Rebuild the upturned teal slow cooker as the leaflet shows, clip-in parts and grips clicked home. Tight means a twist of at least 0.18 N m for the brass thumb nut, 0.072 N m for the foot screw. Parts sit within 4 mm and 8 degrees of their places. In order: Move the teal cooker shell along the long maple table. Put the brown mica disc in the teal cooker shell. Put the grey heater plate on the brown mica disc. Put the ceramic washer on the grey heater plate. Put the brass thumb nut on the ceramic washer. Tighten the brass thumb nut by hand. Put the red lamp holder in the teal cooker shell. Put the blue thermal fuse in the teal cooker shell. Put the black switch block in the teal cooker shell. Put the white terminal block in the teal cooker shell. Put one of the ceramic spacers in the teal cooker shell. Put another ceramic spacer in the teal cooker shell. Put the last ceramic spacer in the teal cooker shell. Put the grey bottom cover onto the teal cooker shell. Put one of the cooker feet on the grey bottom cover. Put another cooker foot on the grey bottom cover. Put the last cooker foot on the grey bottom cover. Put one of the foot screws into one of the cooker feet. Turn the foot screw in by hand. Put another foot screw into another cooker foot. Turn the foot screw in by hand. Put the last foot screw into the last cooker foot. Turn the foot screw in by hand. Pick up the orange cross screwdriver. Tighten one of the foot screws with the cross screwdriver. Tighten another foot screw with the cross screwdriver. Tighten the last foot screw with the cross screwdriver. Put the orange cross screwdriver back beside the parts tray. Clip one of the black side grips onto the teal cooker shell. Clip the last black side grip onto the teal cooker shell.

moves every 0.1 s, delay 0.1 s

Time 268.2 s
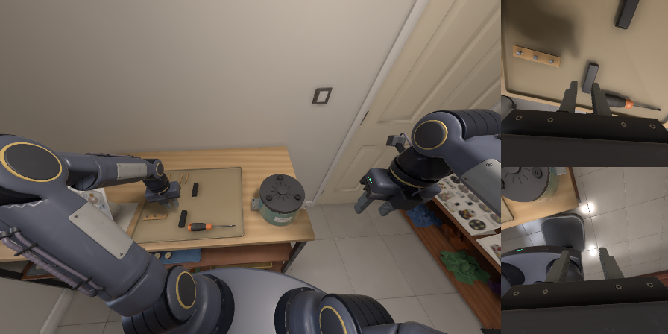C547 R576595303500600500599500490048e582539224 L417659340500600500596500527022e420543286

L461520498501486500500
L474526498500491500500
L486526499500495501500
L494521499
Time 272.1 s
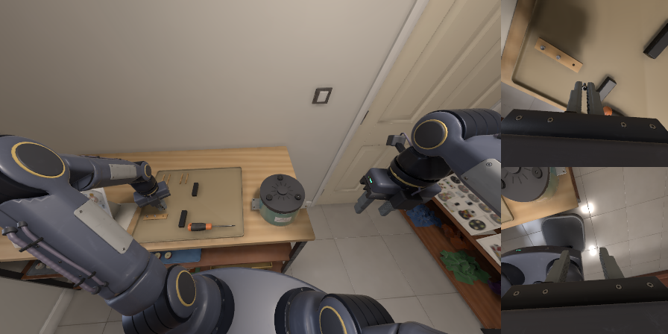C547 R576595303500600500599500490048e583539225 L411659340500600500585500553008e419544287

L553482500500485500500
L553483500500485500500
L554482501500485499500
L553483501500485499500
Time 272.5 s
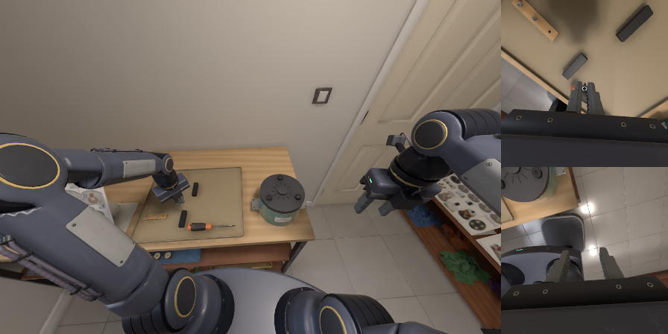C547 R576595303500600500599500490048e583539224 L433651341499600500571500570008e425539283

L553483500500484499500
L553483500500484500500
L553483501500484500500
L553484501500485499500
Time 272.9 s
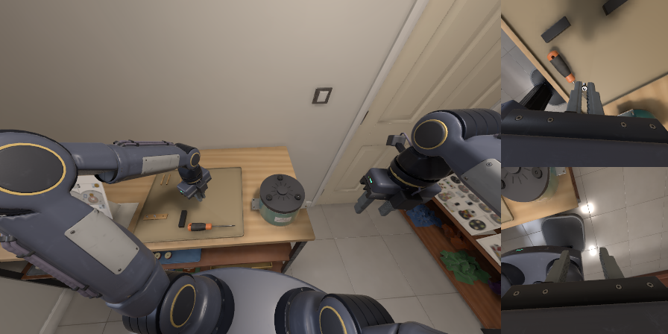C547 R576595303500600500599500490048e582539224 L455643342499600500553500585008e430538284

L554484501500485499500e514501514
L553485501500485499500
L553487501500484500500
L554489501500484500500
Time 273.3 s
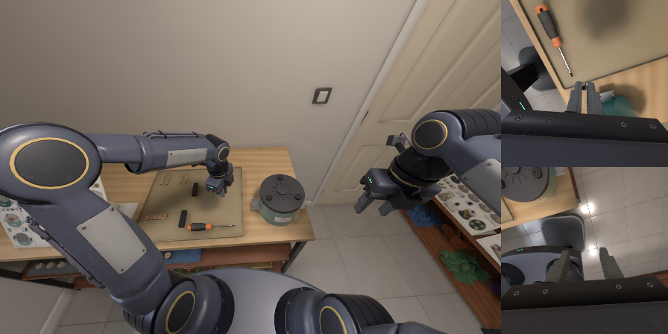C547 R576595303500600500599500490048e582539224 L478637343500600500533500594008e437538289

L555491501500485499500
L556492501500484499500
L554495500500484500500
L555496500501485500500
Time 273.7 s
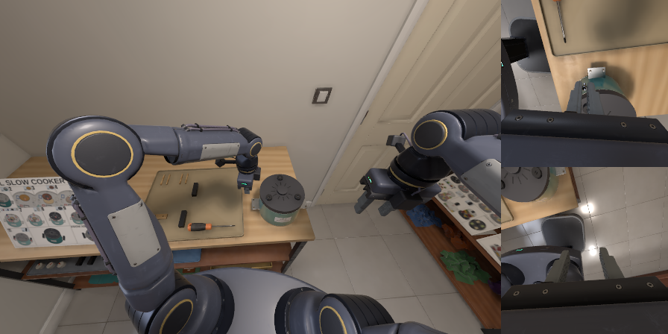C547 R576595303500600500599500490048e582539224 L502633343500600500510501599008e450539297

L554497501501485499500
L555498501501485499500
L555500501500485500500
L555500500500485500500e542517510
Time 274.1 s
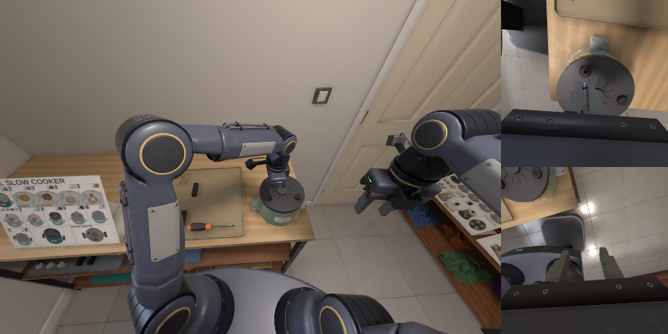C547 R576595303500600500599500490048e582539224 L528632344500600500485500599008e472545303

L551501500501486499500
L544502500501487499500e538516501
L528507500500492499500e530511496
L512510500500497499500e519506494
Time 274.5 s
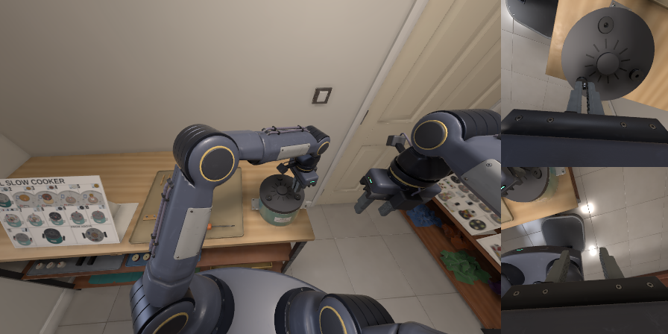C547 R576595302500600500599500490048e582539224 L547633345499600500467500594008e484550304

L502507500
L499502499
hold
hold
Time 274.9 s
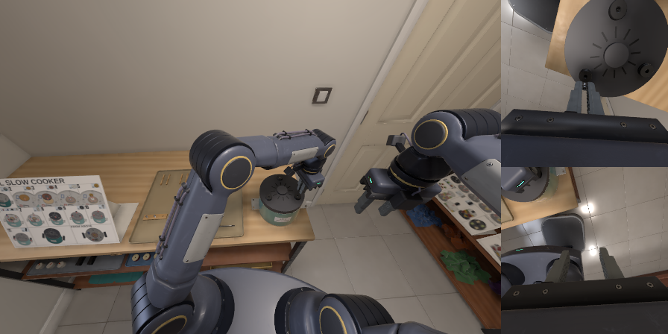C547 R576595302500600500599500490048e582539224 L551636345500600500464500593008e489552303

hold
hold
L498499500
L497499500
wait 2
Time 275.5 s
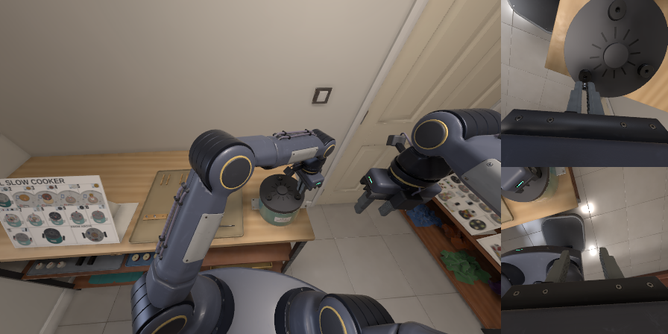C547 R576595302500600500599500490048e582539224 L550635345500600500465500593008e489552303

hold
L498504498
L498509498
L498513499
L499512500e506502499
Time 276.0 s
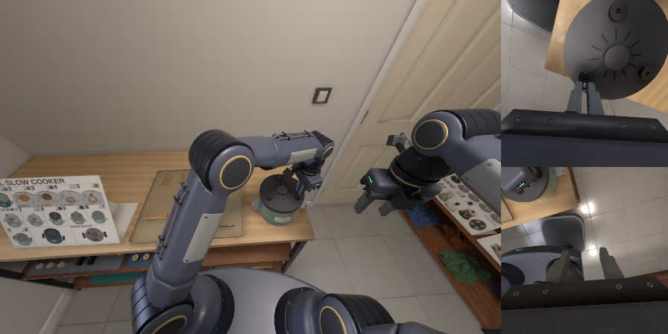C547 R576595302500600500599500490048e582539224 L550638345500600500465500594008e489552303

L499510499e507501497
L499507498e506501496
L498505499
L499505500
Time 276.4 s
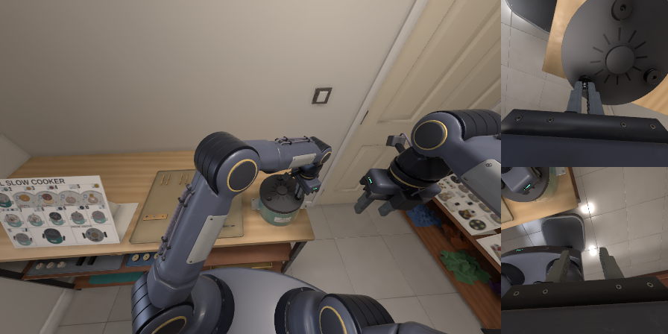C547 R576595302500600500599500490048e582539224 L550642345500600500465500593008e491553302

L499505500
L499504499
L499502499
hold
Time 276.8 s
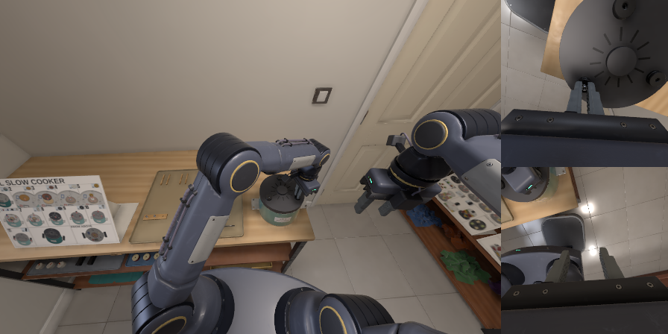C547 R576595302500600500599500490048e582539224 L550644345500600500465500593008e492553303

hold
L499500499501524500500
L499500498501549500500
L499500498500560500500
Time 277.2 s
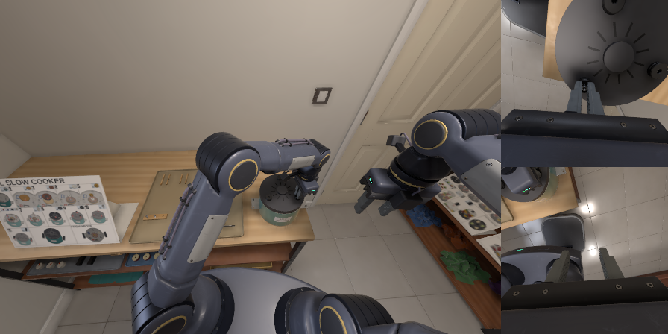C547 R576595303500600500599500490048e582539224 L550644345500600501497499600008e491554305

L499500498500562500500
L499500498500562500500
L499500498499561500500e488507517
L498500498499561500500
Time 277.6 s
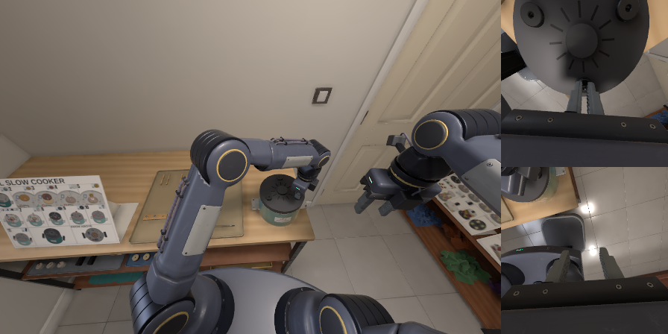C547 R576595302500600500599500490048e582539224 L550644345500600501569499573008e487555308

L498500498500561500500
L498500498500560500500
L498500498500560501500
L498500498500562501500e491512516
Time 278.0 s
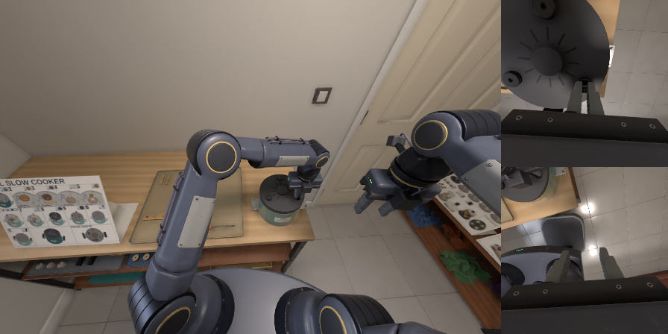C547 R576595302500600500599500490048e582539224 L550645345501600501600500491008e482558314

L497500498499560501500
L497500498499560501500
L497500498500559501500
L497500498500561501500
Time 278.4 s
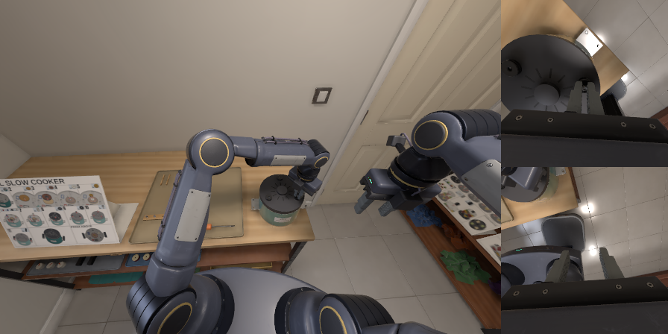C547 R576595302500600500599500490048e582539224 L550645345500600501557500418008e479562320

L497500499500561501500
L497500499500560501500e494514513
L498500500500561501500
L498500500500561501500
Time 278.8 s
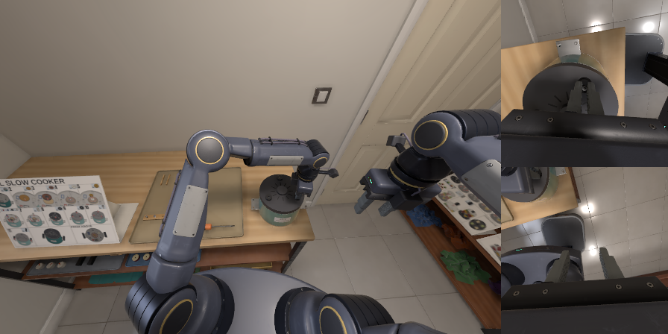C547 R575595302500600500599500490048e582539224 L550645345500600501471501404008e476567325

L498500500500560500500
L498500500500559500500
L498500500500560500500e497514510
L498500500500560501500
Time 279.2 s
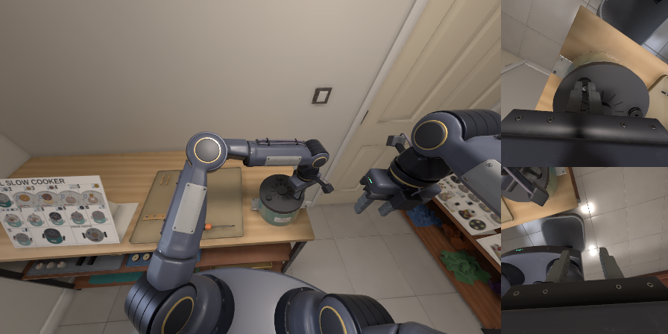C547 R576595302500600500599500490048e582539224 L550645345500600500408500461008e474571329

L499500500500561500500
L499500500500560500500
L499500500500561500500e498514508
L499500500501560500500
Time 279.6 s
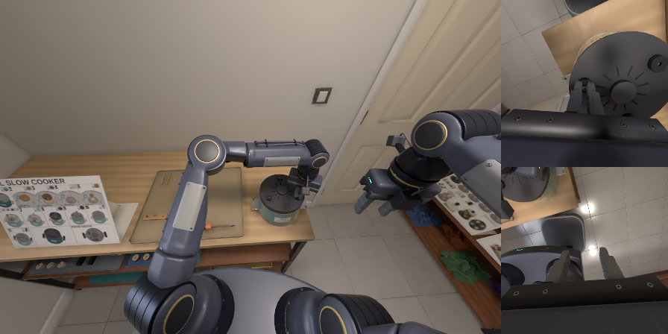C547 R576595302500600500599500490048e582539224 L550645345500600500412500547008e473577332

L499500500500557500500
L499500500500536500500
hold
hold
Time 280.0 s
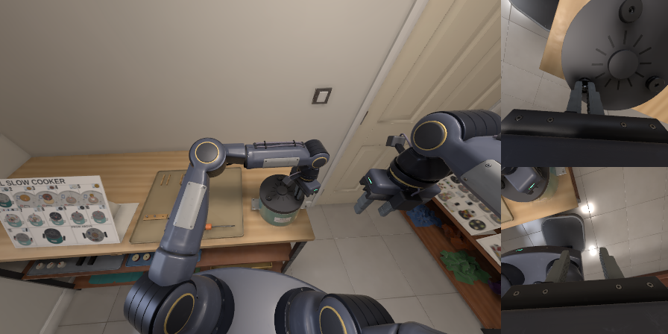C547 R576595302500600500599500490048e582539224 L550645345500600500459500591008e473581334

hold
L499500500500500499510
L499500500500500499508
hold
L499500500501499500500
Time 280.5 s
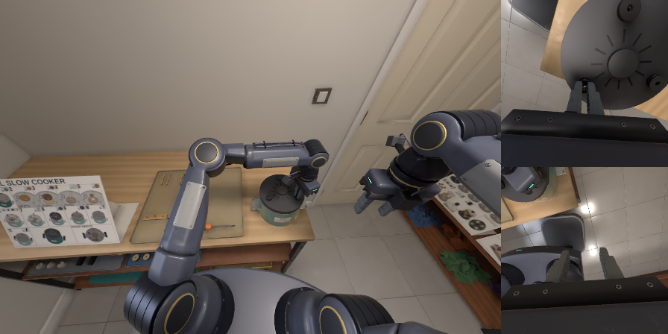C547 R576595303500600500599500490048e582539224 L550645345500600499460501592008e472581334

hold
hold
L499499498500487500500
L499498499500464500500e501496497
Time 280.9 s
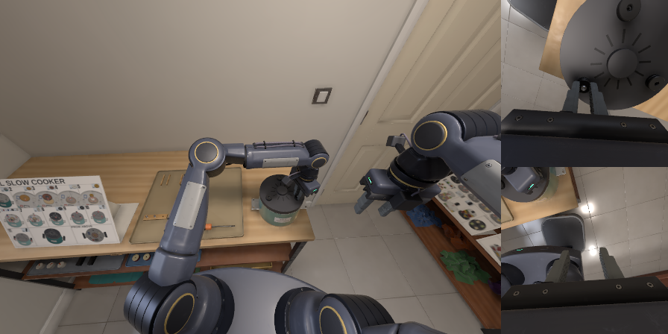C547 R576595302500600500599500490048e582539224 L550645345500600500460500591016e472581334

L499498499500447500500
L499499499500442500500
L498499499500440500500e501489494
L498499499500439500500
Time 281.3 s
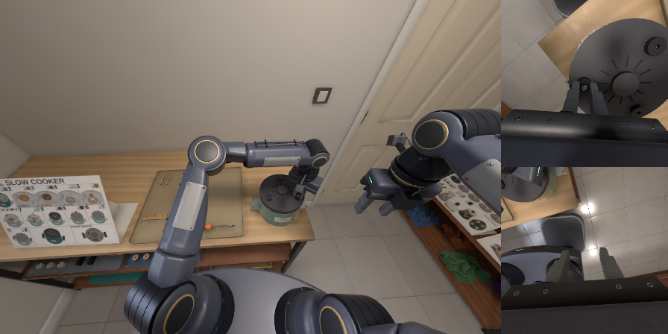C547 R576595302500600500599500490048e582539224 L550644345500600500412500548016e473577332

L499499499500440500500
L499499499500440500500e503489493
L499499498500442500500
L499499499501440500500
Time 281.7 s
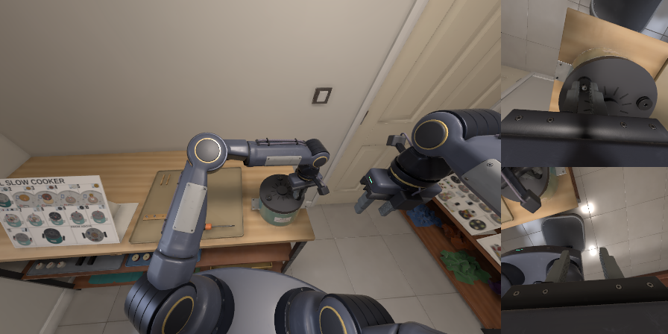C547 R576595302500600500599500490048e582539224 L550645345500600500412500452016e474571328

L499499499501441500500e504490492
L499499499500442500500
L499499499500442500500
L499499499500440500500
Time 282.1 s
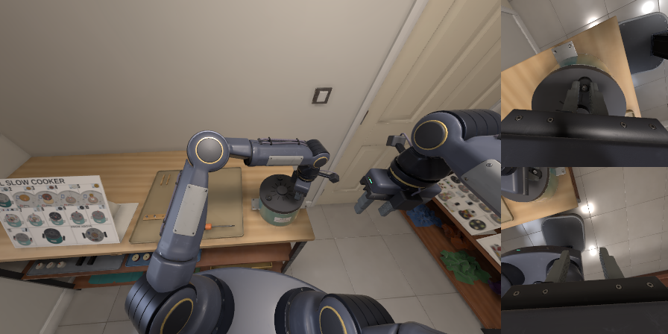C547 R576595302500600500599500490048e582539224 L550645345500600500468500405016e476568326

L499499499500440499500
L499499499500441499500
L499499499500440500500e506492491
L499499499500440500500
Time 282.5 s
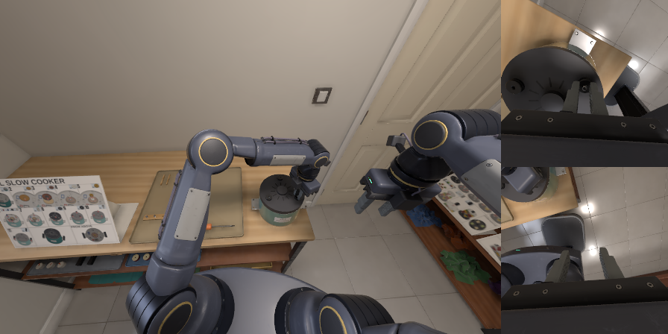C547 R576595302500600500599500490048e582539224 L550645345500600500552500415016e479563321

L498499499500442500500
L498499499500442500500
L499499499500440500500
L499499499500440500500
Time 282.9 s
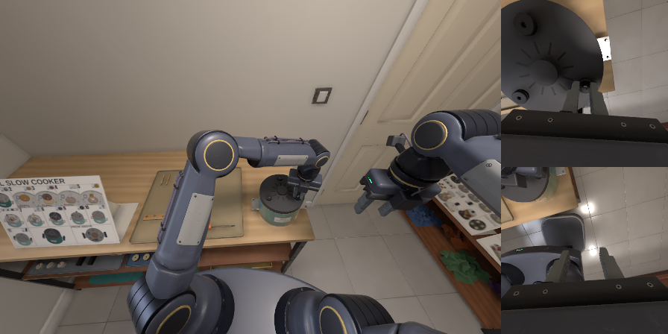C547 R576595302500600500599500490048e582539224 L550645345500600500599500485016e482559316

L499499499500440500500e507494489
L499499499500441500500
L499499499501442500500
L499500499501440500500
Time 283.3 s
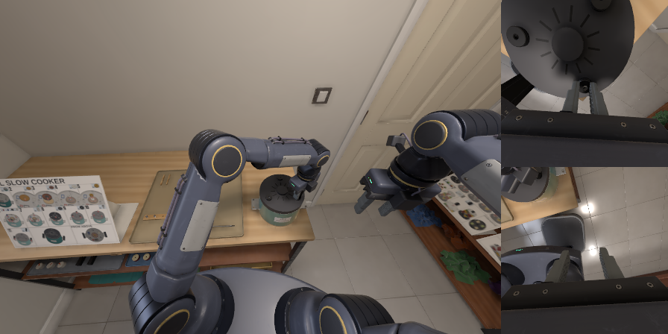C547 R576595302500600500599500490048e582539224 L550644345500600500575501566016e486556311

L499500499500454499484
L499500500500478499500
L498499500500494500500
hold
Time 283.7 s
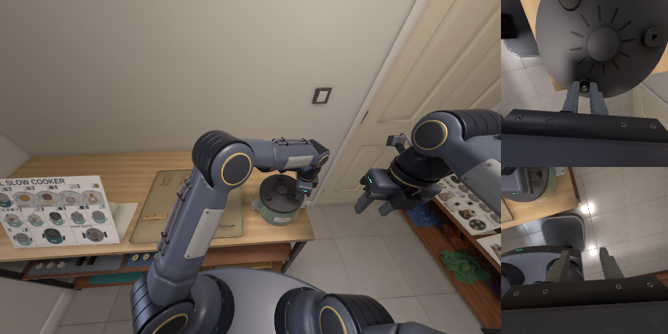C547 R576595302500600500599500490048e582539224 L550645345500600500521500598016e489554306

hold
hold
L499499499500513500500
L499499499500536500500
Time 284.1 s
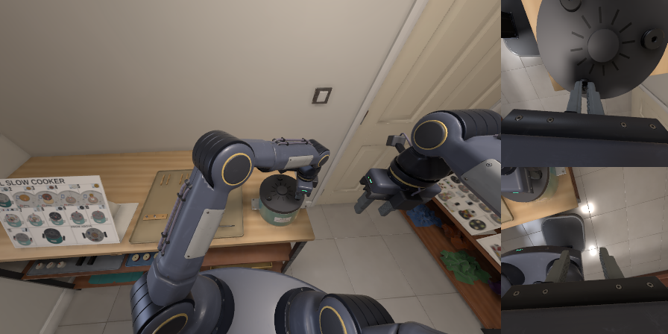C547 R576595302500600500599500490048e582539224 L549645345500600500520500598008e489554306

L499499499500553500500e489506514
L499499499500559500500
L499499498500560500500
L499499498500558500500
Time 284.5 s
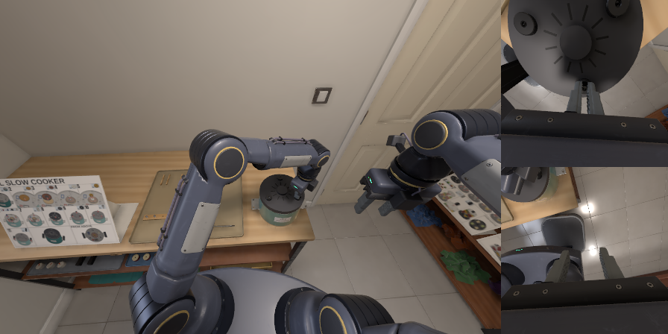C547 R576595302500600500599500490048e582539224 L550645345500600500577500564008e485556311

L499499498499560500500
L499499498499558500500
L498499498499559500500e490510515
L498499498500560500500
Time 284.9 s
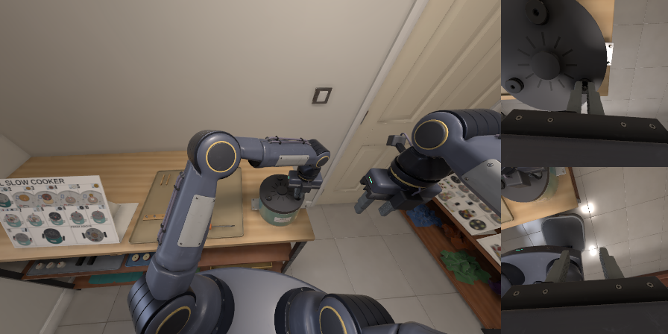C547 R576595302500600500599500490048e582539224 L550645345500600500599500484008e482559316

L498499498500559500500
L498499499500560500500
L498499499500560500500
L498499499500559501500e493513513
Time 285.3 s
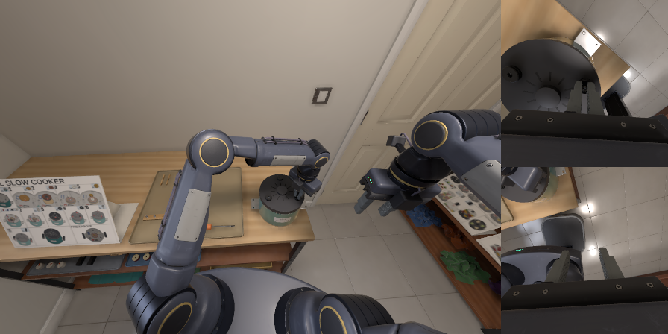C547 R576595302500600500599500490048e582539224 L550645345500600500551500414008e478563321

L498499499500559501500
L498499500500560500500
L498499500500559500500
L498499500500559500500
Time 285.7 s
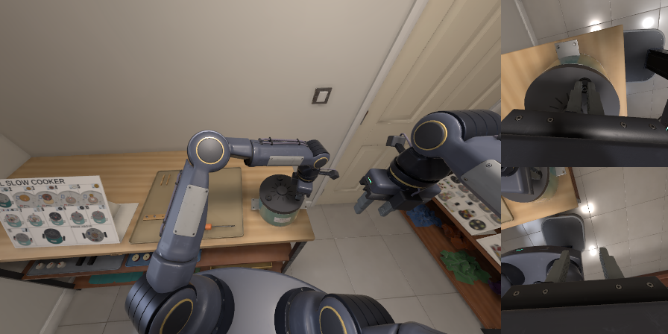C547 R576595302500600500599500490048e582539224 L550645345500600500466500406008e475568326

L498499500500559500500e496513509
L498499500501558500500
L498499500501559500500
L498499501500559500500e497512508
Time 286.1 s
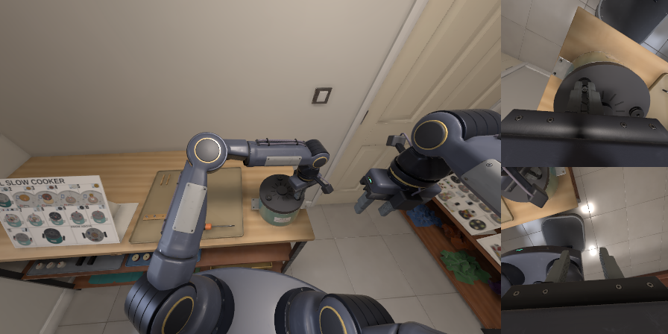C547 R576595302500600500599500490048e582539224 L550645345500600500403500476008e473574330

L498499501500558500500
L499499501501559500500
L499499500501560500500e498513507
L499499500500560500500
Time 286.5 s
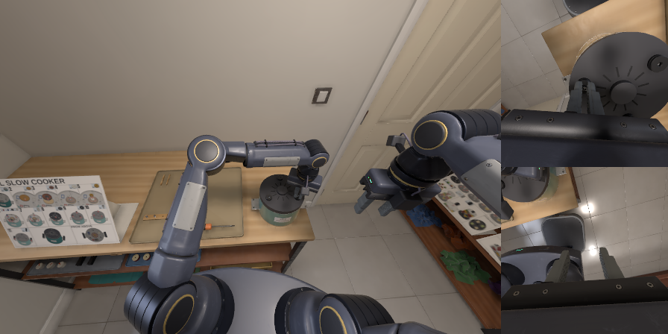C547 R576595302500600500599500490048e582539224 L550645345500600500413500549008e473577332

L499499500500546500500
L499499499500523500500
hold
hold
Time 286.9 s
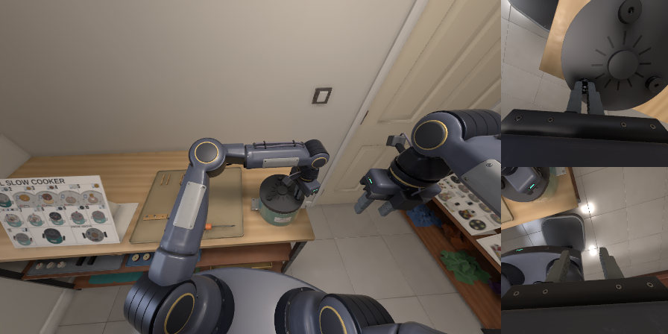C547 R576595302500600500599500490048e582539224 L550645345500600500459500591008e472581334

L499499499500500499510
L499499499500500499508
hold
hold
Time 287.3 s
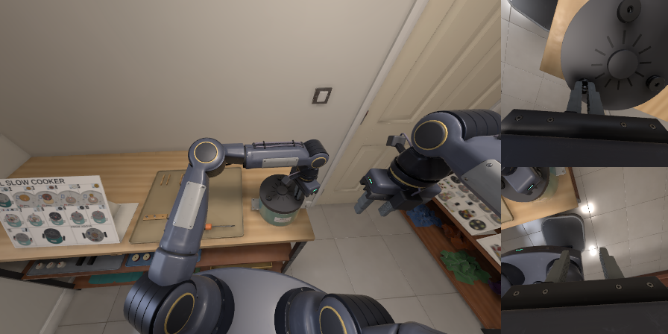C547 R576595302500600500599500490048e582539224 L550645345500600500460500592008e472581334

hold
hold
L499500499500496500500
L499499499500476500500
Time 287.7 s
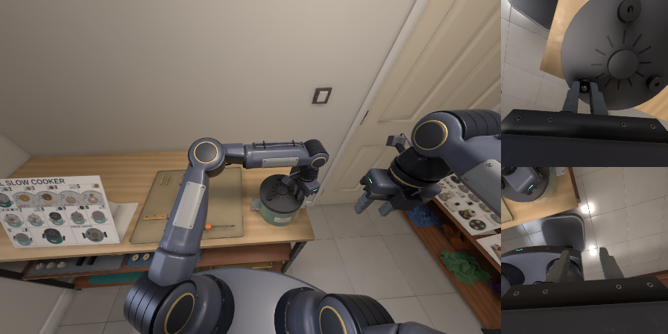C547 R576595302500600500599500490048e582539224 L550645345500600500460500591016e472581334

L499498499500454500500e502493496
L499498499500442500500
L499499499500442500500
L499499499500441500500e503489494
